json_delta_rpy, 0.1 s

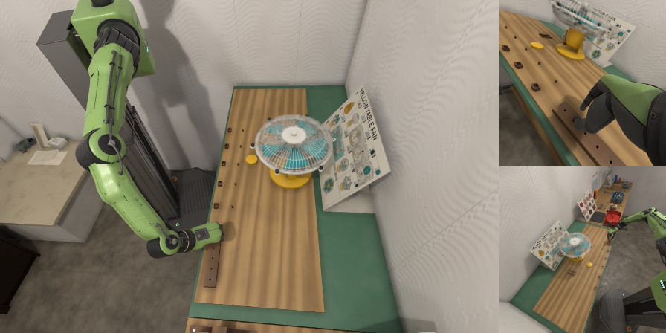R 208 -620 61, 7 20 -98, 99 14 10, 10, tips 15 29 124, 15 65 125, 7 43 74, -10 40 66. Base. Camera 297 -998 887, 10 60 -79, 97 -25 -7

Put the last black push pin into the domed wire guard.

{"arm": {"position": {"x": 0.0, "y": 0.3, "z": 0.1}, "rotation": {"roll": -1.9, "pitch": 0.2, "yaw": 3.2}}}
